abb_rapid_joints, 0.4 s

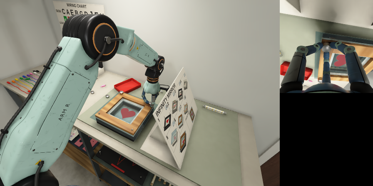R joints 40 35 84 6 55 -169, 422 -364 935, -1 0 -100, -59 81 0, 21, tips 0 -19 147, 18 9 148, -14 9 146. Torso joints 255. Base. Camera -147 -245 1445, 79 -8 -61, -7 -100 3
MoveAbsJ [39.8,34.6,83.5,6.4,55.3,-169.0], vmax, fine, tool0;
g_MoveTo 21.4;
Set_thumb [0.0,-19.3,147.4];
Set_index [18.0,9.3,147.6];
Set_middle [-14.1,8.6,146.3];
Set_torso [254.7];
Set_base [0.0,0.0,0.0];

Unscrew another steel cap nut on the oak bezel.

MoveAbsJ [39.8,34.5,83.7,6.2,55.2,-126.8], vmax, fine, tool0;
g_MoveTo 31.3;
Set_thumb [0.0,-24.7,146.7];
Set_index [21.9,11.3,146.8];
Set_middle [-17.1,10.6,146.3];
Set_base [-0.1,-0.2,0.0];
